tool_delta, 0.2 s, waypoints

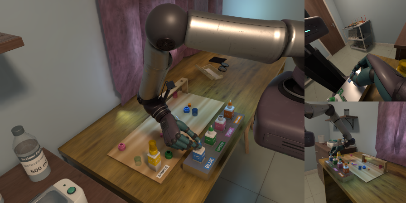R 97 531 559, 81 57 -17, -20 0 -98, 0, tips 18 37 124, 17 57 126, 7 44 65, -10 42 58, -22 41 53. Base. Camera 635, -5 54 84, 100 9 0

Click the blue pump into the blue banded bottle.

R497499503501499501500t498513496i501485494m500500498r500501499l500500499
